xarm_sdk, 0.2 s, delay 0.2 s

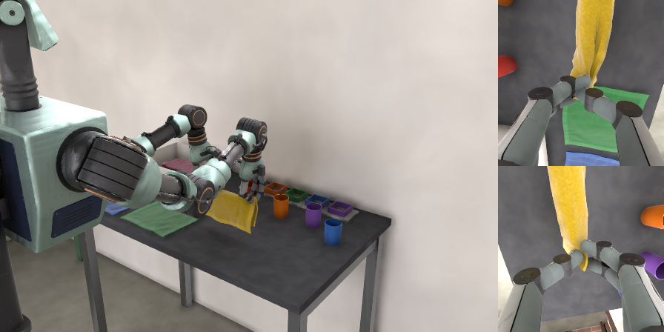R 675 -93 155, 13 10 -99, 99 -2 13, 0, tips 0 -6 142, 12 7 146, -12 12 144. L 679 89 155, 13 -11 -99, -99 2 -13, 0, tips 0 0 141, 12 4 145, -12 -12 143. Base. Camera -446 -945 844, 73 56 -38, 61 -79 -1
right.set_servo_cartesian([675.4, -93.0, 154.7, 172.3, -6.1, 89.8])
right.set_gripper_position(0)
right.move_thumb(0.0, -6.3, 142.1)
right.move_index(11.5, 7.2, 146.1)
right.move_middle(-11.5, 12.3, 143.8)
left.set_servo_cartesian([678.7, 89.0, 155.1, -172.4, -6.2, -91.8])
left.set_gripper_position(0)
left.move_thumb(0.0, -0.3, 140.7)
left.move_index(11.5, 3.5, 144.7)
left.move_middle(-11.5, -12.2, 143.5)
base.move(0.0, 0.0, 0.0)

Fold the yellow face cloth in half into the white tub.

right.set_servo_cartesian([708.9, -93.2, 193.3, 164.7, -6.8, 91.6])
right.move_thumb(0.0, 15.4, 128.8)
right.move_index(11.5, -17.8, 133.1)
right.move_middle(-11.5, -2.2, 137.4)
left.set_servo_cartesian([709.2, 89.2, 193.6, -164.9, -6.9, -92.2])
left.move_thumb(0.0, -18.7, 128.5)
left.move_index(11.5, 23.2, 132.3)
left.move_middle(-11.5, 1.3, 137.2)
base.move(0.0, 0.1, 0.0)
